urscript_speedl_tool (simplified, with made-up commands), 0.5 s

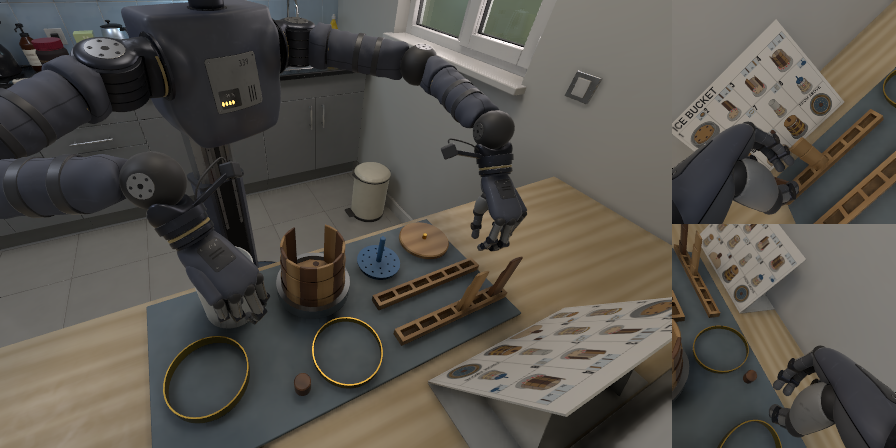R -123 429 280, 0 100 0, 82 0 -57, 18, tips 15 31 125, 24 63 126, 6 64 125, -10 40 66, -21 40 59. L 328 456 473, -2 100 0, -27 -1 96, 18, tips 15 -30 124, 24 -64 125, 6 -63 125, -10 -40 66, -22 -39 59. Base. Camera 1530, 3 67 74, 100 -5 0

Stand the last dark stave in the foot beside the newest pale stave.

right: speedl(in_tool([0.000, 0.000, 0.000, 0.00, 0.00, 0.00]), a=5)
right: rq_move(208)
right: set_thumb([0.000, 0.000, 0.000])
right: set_index([0.000, 0.000, 0.000])
right: set_middle([0.000, 0.000, 0.000])
right: set_ring([0.000, 0.000, 0.000])
right: set_little([0.000, 0.000, 0.000])
left: speedl(in_tool([-0.146, -0.071, 0.021, 0.01, -0.02, -0.30]), a=5)
left: rq_move(206)
left: set_thumb([0.000, 0.000, 0.000])
left: set_index([0.000, 0.000, 0.000])
left: set_middle([0.000, 0.000, 0.000])
left: set_ring([0.000, 0.000, 0.000])
left: set_little([0.000, 0.000, 0.000])
set_base([0.000, 0.000, 0.000])
